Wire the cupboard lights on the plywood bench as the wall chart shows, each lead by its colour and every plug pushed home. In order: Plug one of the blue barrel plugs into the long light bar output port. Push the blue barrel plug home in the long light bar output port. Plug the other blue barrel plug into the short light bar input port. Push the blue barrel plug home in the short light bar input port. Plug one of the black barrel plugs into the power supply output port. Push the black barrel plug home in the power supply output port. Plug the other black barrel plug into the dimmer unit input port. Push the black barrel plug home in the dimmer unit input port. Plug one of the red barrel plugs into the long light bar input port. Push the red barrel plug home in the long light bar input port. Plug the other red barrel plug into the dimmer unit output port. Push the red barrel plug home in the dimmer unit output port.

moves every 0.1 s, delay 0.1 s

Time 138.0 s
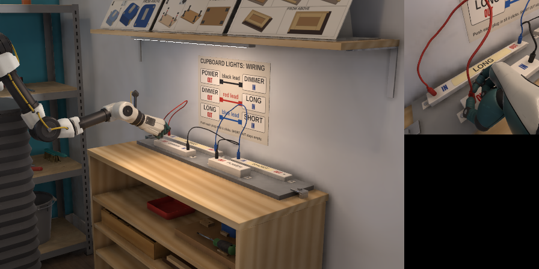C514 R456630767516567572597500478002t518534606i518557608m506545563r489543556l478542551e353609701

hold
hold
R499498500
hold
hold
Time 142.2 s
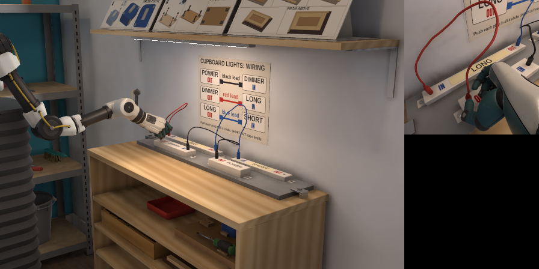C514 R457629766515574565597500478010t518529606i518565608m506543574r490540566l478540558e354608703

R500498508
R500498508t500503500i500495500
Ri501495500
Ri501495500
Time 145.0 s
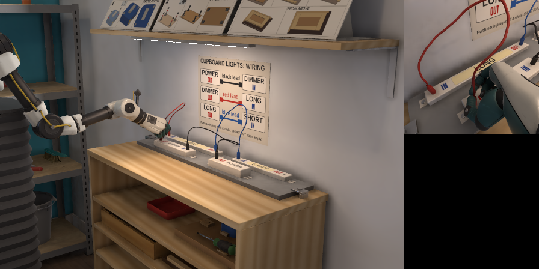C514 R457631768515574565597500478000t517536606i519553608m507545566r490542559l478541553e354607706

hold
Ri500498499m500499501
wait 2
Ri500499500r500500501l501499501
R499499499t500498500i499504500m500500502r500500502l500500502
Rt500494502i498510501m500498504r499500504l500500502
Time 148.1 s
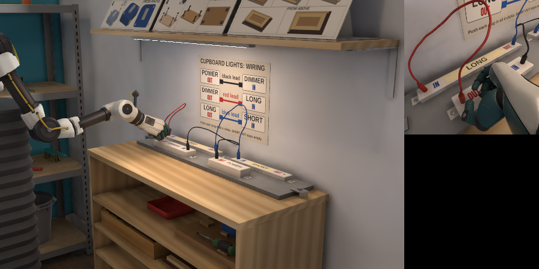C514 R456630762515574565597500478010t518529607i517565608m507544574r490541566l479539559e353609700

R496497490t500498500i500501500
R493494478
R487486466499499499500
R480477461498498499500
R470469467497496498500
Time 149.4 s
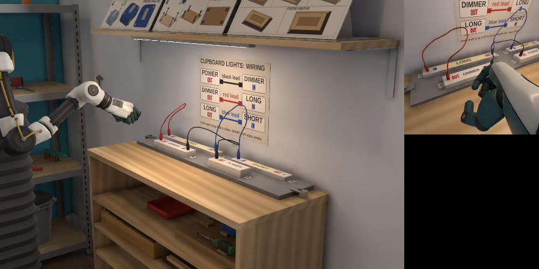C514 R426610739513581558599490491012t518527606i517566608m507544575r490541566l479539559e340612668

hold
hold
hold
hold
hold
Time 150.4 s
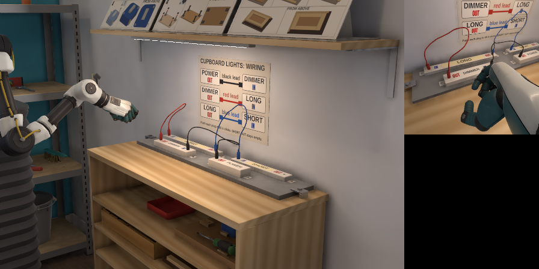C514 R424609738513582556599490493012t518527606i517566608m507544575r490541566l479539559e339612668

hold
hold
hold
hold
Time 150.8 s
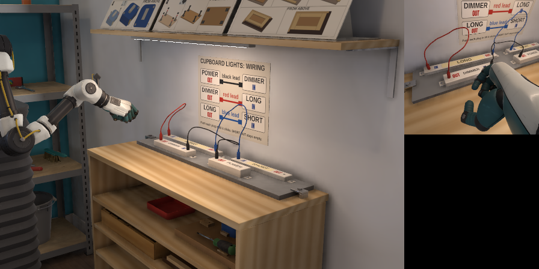C514 R424609738513582556599490493012t518527606i517566608m507544575r490541566l479539559e339612668

hold
hold
hold
hold
hold
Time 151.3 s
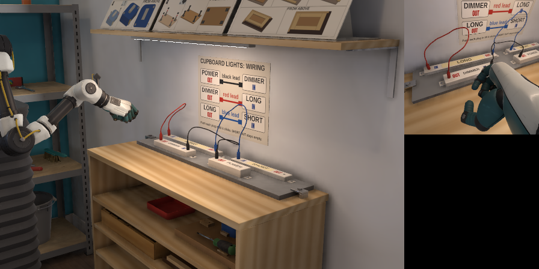C514 R424609738513582556599490493012t518527606i517566608m507544575r490541566l479539559e339612668

done
